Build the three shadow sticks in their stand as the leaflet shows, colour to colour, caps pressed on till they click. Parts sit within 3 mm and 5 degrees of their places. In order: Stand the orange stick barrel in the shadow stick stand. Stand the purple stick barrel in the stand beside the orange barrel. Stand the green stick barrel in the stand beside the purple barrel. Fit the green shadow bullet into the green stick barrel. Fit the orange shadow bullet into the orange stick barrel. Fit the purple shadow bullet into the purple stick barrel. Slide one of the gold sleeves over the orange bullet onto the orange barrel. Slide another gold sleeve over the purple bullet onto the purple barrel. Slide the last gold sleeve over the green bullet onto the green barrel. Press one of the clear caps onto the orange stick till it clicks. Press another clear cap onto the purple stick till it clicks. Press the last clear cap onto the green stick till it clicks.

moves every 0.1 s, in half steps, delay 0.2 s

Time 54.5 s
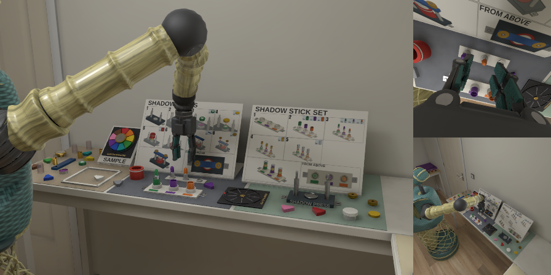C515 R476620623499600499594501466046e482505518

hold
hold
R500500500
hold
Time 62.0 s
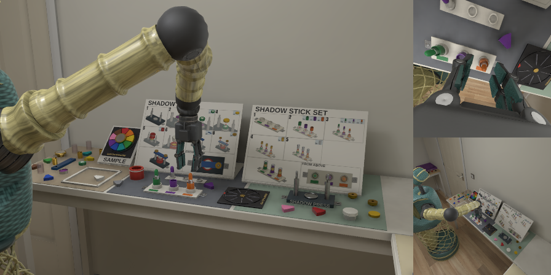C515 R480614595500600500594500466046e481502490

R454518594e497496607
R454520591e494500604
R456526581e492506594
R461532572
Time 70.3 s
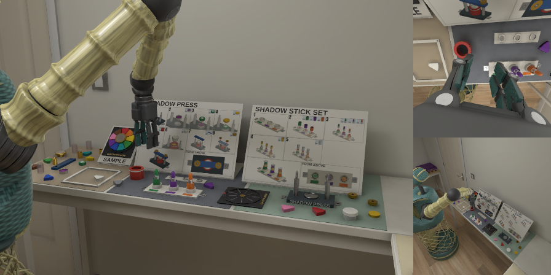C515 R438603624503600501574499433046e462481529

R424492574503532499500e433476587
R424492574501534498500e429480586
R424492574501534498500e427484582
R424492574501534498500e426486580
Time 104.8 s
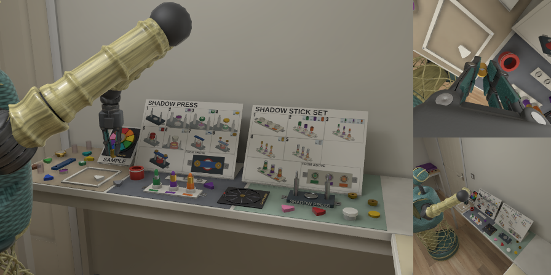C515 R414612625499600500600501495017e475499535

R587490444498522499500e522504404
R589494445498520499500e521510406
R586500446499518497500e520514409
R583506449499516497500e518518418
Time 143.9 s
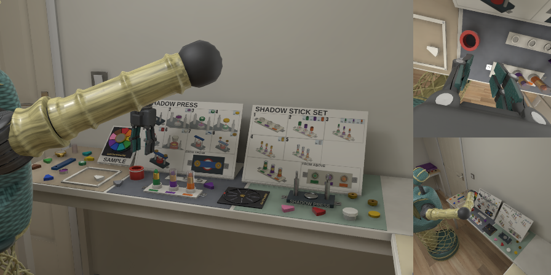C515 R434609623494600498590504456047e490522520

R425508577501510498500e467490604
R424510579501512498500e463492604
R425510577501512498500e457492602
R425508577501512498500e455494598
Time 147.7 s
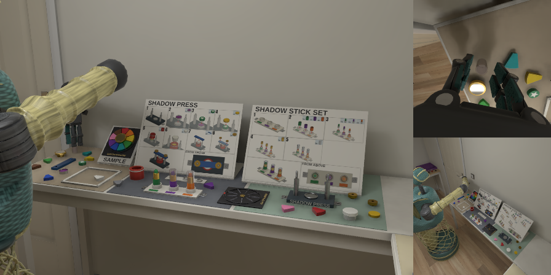C515 R346631716500600500565500424047e412544621

R500516500e504516502
R500510500
hold
hold
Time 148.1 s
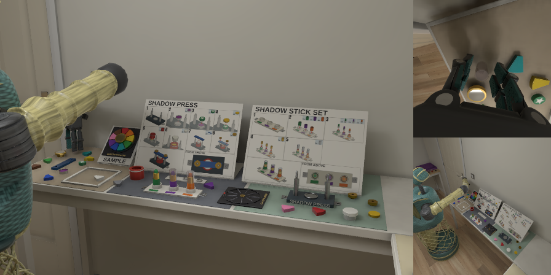C515 R346635716500600500565500424047e412546621

R500500500500500500465
hold
hold
hold
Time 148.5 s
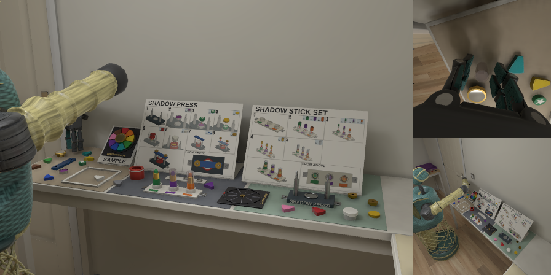C515 R346635716500600500565500424031e412547621

hold
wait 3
R500486500
R502470496
R507452486500498500500
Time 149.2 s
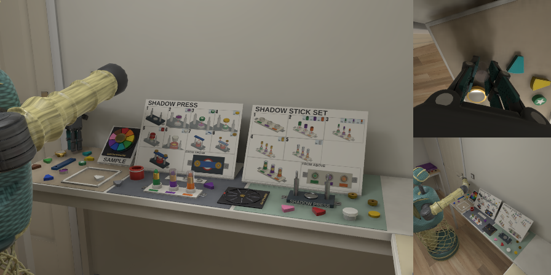C515 R346635716500600500565500424023e412546621

R517442470500496500500e536460475
R538446449500494500500e563456462
R558458430500494500500e582456451
R570468421499492502500e590458444
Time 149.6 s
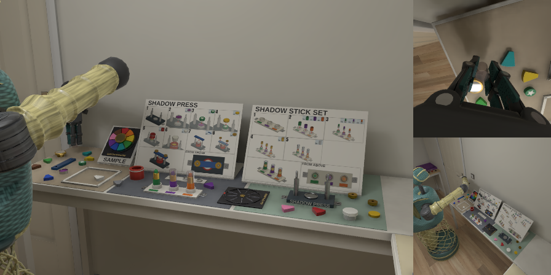C515 R349625712500600500566500425023e420537616

R571478419497492501500e589470441
R572484420498490499500e586474437
R572490420498490499500e580478437
R573490418497488501500e580480432
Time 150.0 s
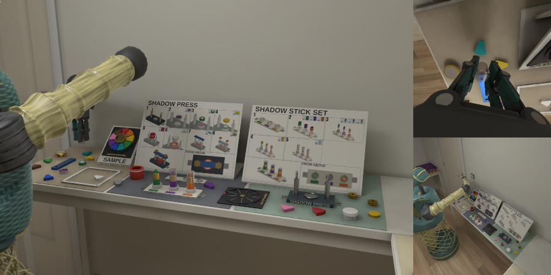C515 R363618695500600501570501429023e439529603

R575490419497488501500e577482429
R574492420498488499500e573484427
R572494420498488499500e571488423
R572492420498488499500e568490420
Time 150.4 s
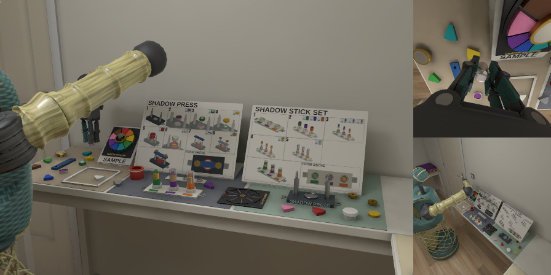C515 R379616678500600501576501435023e456525588

R575492419498488499500e566490414
R575492419498488499500e563492413
R575492419498488499500e560496409
R574492420498488499500e556498407
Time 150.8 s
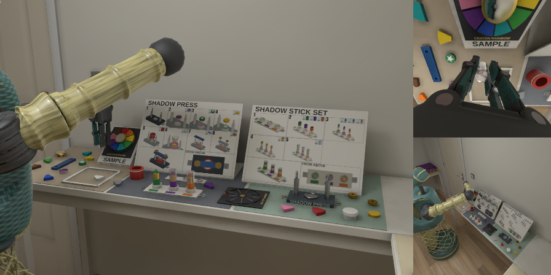C515 R395614661500600501582500442023e470523569

R574492420498488499500e552496403
R574492420498488499500e549500399
R572492420498488499500e545504398
R573494418498488499500e541504393
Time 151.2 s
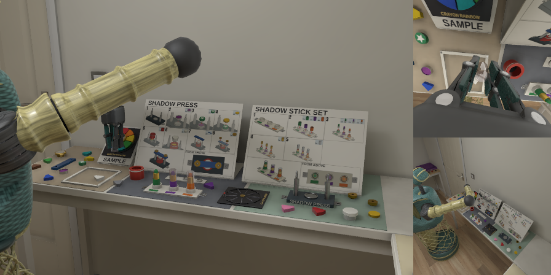C515 R411613643500600500586500450023e482522548

R575494419498488499500e537510391
R575494419498490499500e532512389
R576496421500490500500e526512388
R575498423500492500500e521516388
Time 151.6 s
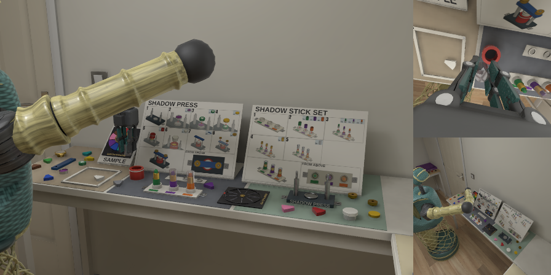C515 R426611626500600500591500458023e490524525

R575502423498492499500e518520391
R573508429498492499500e511522399
R566514438498494499500e508528415
R549518459
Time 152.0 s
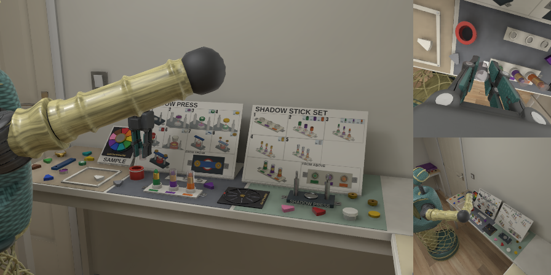C515 R442611609499600501593501464023e494529501

R530518479498498499500
R512512493
R503504499
hold
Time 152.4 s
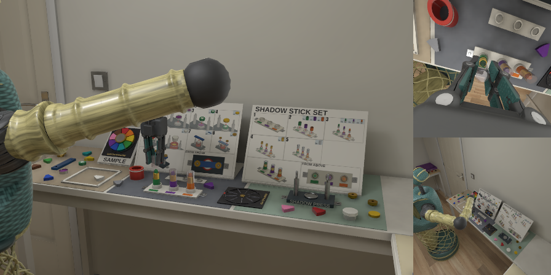C515 R452614601499600500594501466023e495532492

hold
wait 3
R497500501
hold
hold
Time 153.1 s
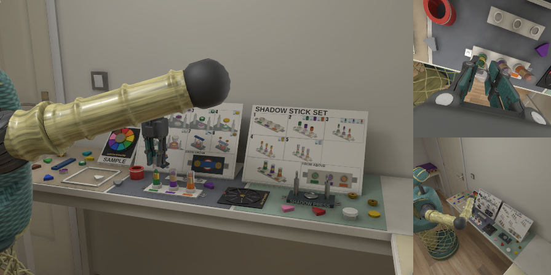C515 R452615601500600500594500466023e495532492

hold
R499500502
R498504504497500501500
R497508505
R498510504497500501500
R500510500
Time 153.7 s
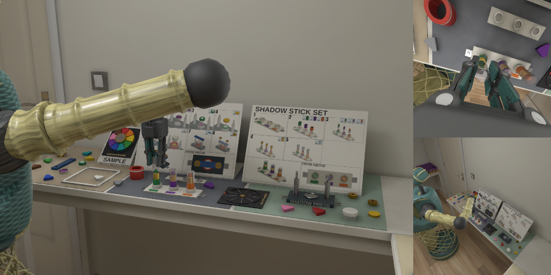C515 R451615602499600499594500466023e495532494

R500510500
R498510499
R497510501
R499510502
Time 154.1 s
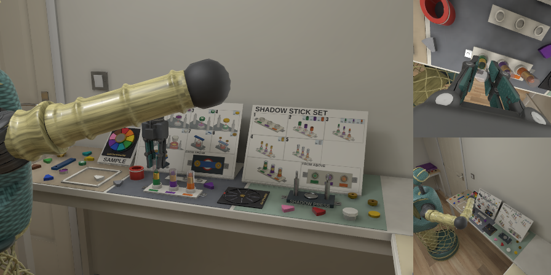C515 R451618602499600498594500466023e495533495

R500512500
R500512500
R498510499
R497510501
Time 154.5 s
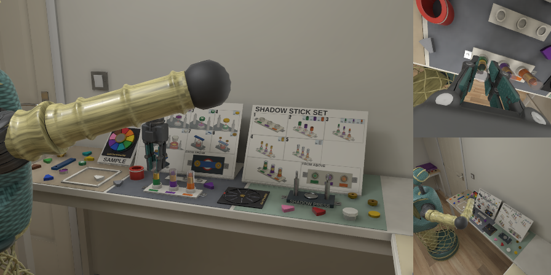C515 R451620602499600498594500466023e495534495

R499512502e504512502
R500512500
R500510500
R500510500
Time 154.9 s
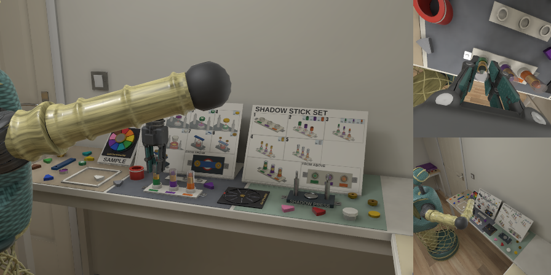C515 R451623602499600498594500466023e496536496

R500510500
R500508500
hold
hold
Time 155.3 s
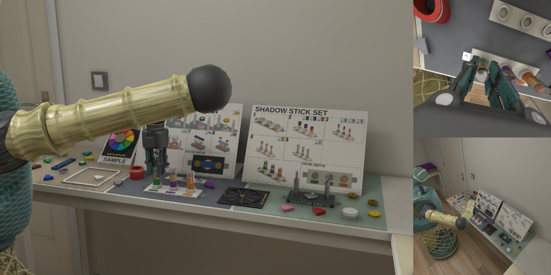C515 R451624602499600498594500466023e496536496

R500500500
hold
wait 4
R497502501
R497506501
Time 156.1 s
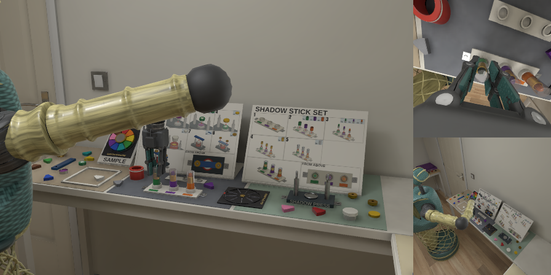C515 R451624602499600498594500466023e496536496

R498510499
R500514500
R500518500
R499520502
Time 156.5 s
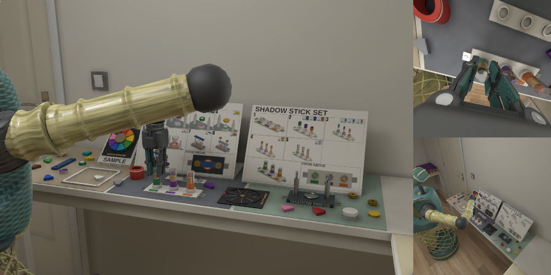C515 R451625602499600498594500466023e496536496

R497524501
R500526500
R500528500
hold
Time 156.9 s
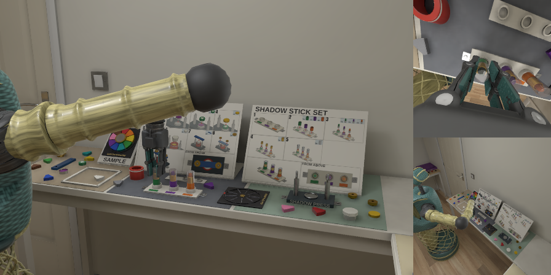C515 R451625602500600498594499466023e496535497

R501502503500500500500
hold
R499502502
hold
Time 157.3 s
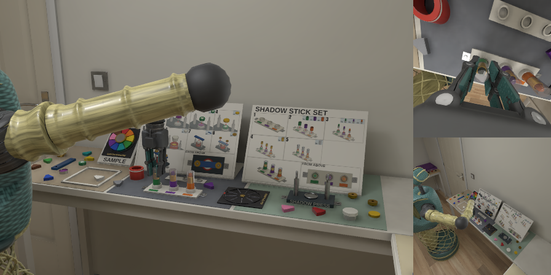C515 R451625602500600497594500466023e495535497

hold
hold
R500500500
hold
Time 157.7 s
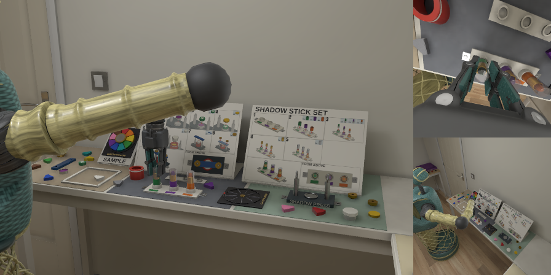C515 R451625602500600498594499466023e495535497

hold
R499500502
R499500502500500500523
hold
hold
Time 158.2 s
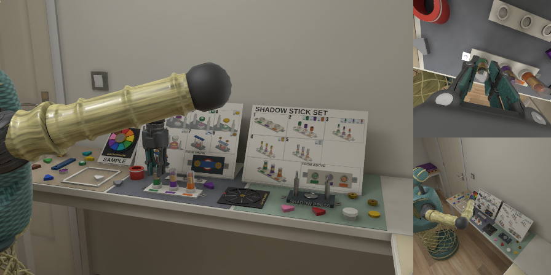C515 R451625602500600498594500466024e495535496

hold
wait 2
R498490499
R498474499
R498448499
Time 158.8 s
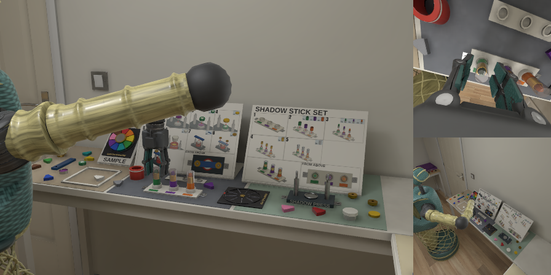C515 R451625602499600498594500466046e495534496

R498428499e492474485
R494416495e490472480
R488420488e489470477
R481434475e489474472
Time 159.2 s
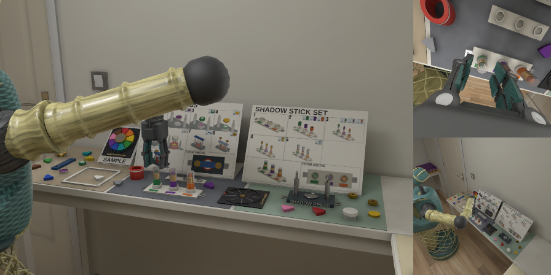C515 R451612602500600498594500466046e494529493

R474452467
R475470470
R483480481
R491492491
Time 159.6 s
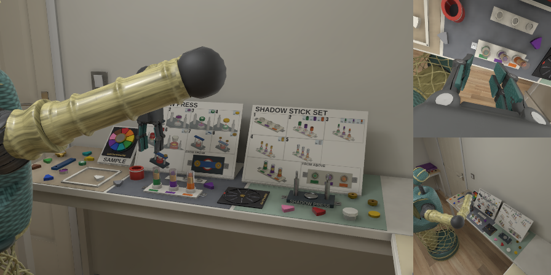C515 R447599596500600498594500466046e491524486

hold
R498500499
hold
hold
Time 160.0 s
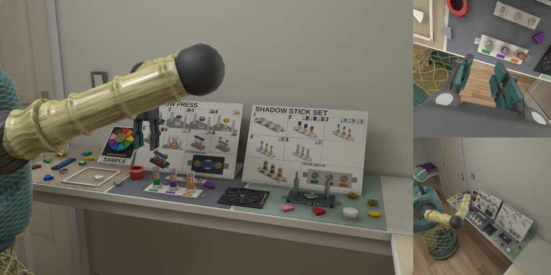C515 R445598594499600498594500466046e491524485

hold
hold
hold
hold
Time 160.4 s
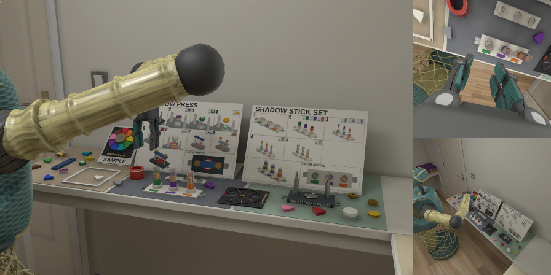C515 R445598594499600498594500466046e491523485

hold
hold
hold
hold
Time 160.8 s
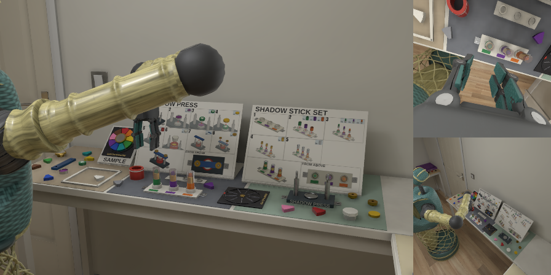C515 R445598594499600498594500466046e491523485

done
